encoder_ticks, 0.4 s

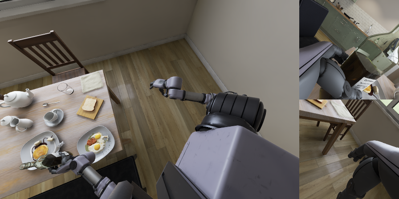R joints -33 39 128 15 -54 28, 337 -375 131, 0 0 -100, 100 0 0, 96, tips 15 -12 123, 26 105 124, 5 106 125, -16 106 122, -40 102 103. L joints 13 7 73 109 45 -15, 620 398 108, 96 14 -26, 15 -99 0, 64, tips 15 -6 124, 24 -85 126, 5 -85 125, -14 -85 122, -35 -79 110. Torso joints 513. Base. Camera 191 -47 850, 20 -30 -93, -83 -55 0
1670,2490,3501,2221,1429,2368,96,15,-12,123,26,105,124,5,106,125,-16,106,122,-40,102,103,2192,2128,2877,3293,2554,1877,64,15,-6,124,24,-85,126,5,-85,125,-14,-85,122,-35,-79,110,513,0,0,2048

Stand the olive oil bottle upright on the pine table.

1670,2490,3502,2221,1429,2369,96,15,-12,123,26,105,124,5,106,125,-16,106,122,-40,102,103,2192,2128,2877,3294,2554,1876,92,15,7,124,26,-101,126,5,-103,126,-16,-102,122,-38,-97,106,513,0,0,2048
